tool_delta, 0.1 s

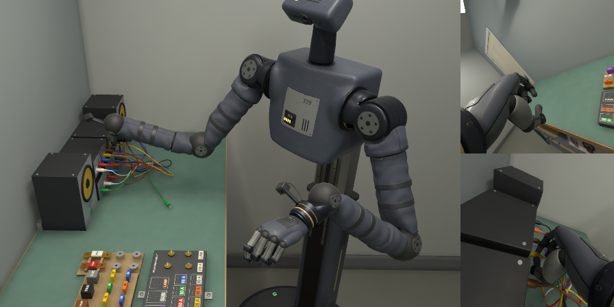R -428 815 1524, -24 95 21, 19 -17 97, 1, tips 17 34 107, 19 55 108, 6 45 62, -10 43 56, -22 42 51. L 67 665 710, -44 82 -37, 62 58 53, 9, tips 18 -30 106, 18 -65 108, 7 -43 74, -10 -40 66, -21 -39 59. Base. Camera 929, 1 48 88, 100 -2 0

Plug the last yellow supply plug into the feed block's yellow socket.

R511499503500500500499t503519488i505479484m500499501r500499500l500500500 L501500500t500500500i500500500m500500500r500500499l500500500 B500500500
